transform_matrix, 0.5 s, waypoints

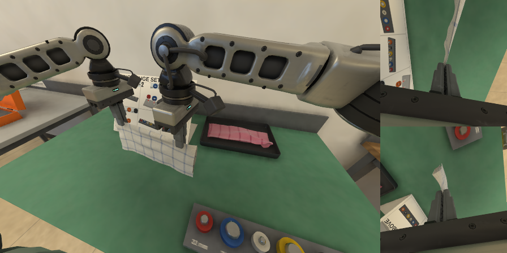R 345 123 201, 0 0 -100, -99 15 0, 2. L 381 339 201, 0 0 -100, -99 15 0, 2. Base. Camera 123 27 428, 77 24 -59, 30 -95 0
right matrix: -0.148 -0.989 0.004 0.345 -0.989 0.148 0.003 0.123 -0.004 -0.003 -1.000 0.201; gripper: 0.002
left matrix: -0.151 -0.989 -0.003 0.381 -0.989 0.151 0.000 0.339 0.000 0.003 -1.000 0.201; gripper: 0.002
base: 0.000 0.000 0.000

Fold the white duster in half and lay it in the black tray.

right matrix: -0.150 -0.989 0.008 0.346 -0.989 0.150 0.000 0.123 -0.001 -0.008 -1.000 0.200; gripper: 0.000
left matrix: -0.149 -0.989 -0.002 0.381 -0.989 0.149 0.002 0.339 -0.002 0.002 -1.000 0.201; gripper: 0.006
